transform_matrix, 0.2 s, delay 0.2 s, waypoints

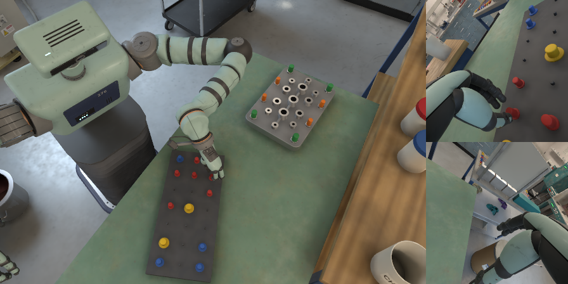R 508 -325 334, 0 0 -100, 98 -21 0, 81, tips 13 -10 103, 18 89 104, 3 90 105. L 559 141 59, -1 0 -100, -100 1 1, 16, tips 13 -25 105, 20 -54 105, 5 -53 105. Base. Camera 845 -125 908, -37 35 -86, 68 74 1
right matrix: 0.209 0.978 0.001 0.508 0.978 -0.209 0.001 -0.325 0.001 0.001 -1.000 0.334; gripper: 0.081; thumb: 0.013 -0.010 0.103; index: 0.018 0.089 0.104; middle: 0.003 0.090 0.105
left matrix: -0.013 -1.000 -0.007 0.559 -1.000 0.013 0.002 0.141 -0.002 0.007 -1.000 0.059; gripper: 0.016; thumb: 0.013 -0.025 0.105; index: 0.020 -0.054 0.105; middle: 0.005 -0.053 0.105
base: 0.000 0.000 0.000

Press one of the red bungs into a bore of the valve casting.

right matrix: 0.209 0.978 -0.005 0.508 0.978 -0.209 0.002 -0.325 0.001 -0.006 -1.000 0.334
left matrix: -0.001 -1.000 -0.007 0.559 -1.000 0.001 0.000 0.142 0.000 0.007 -1.000 0.039; gripper: 0.006; thumb: 0.013 -0.031 0.105; index: 0.020 -0.050 0.105; middle: 0.006 -0.048 0.105
base: 0.000 0.000 -0.001
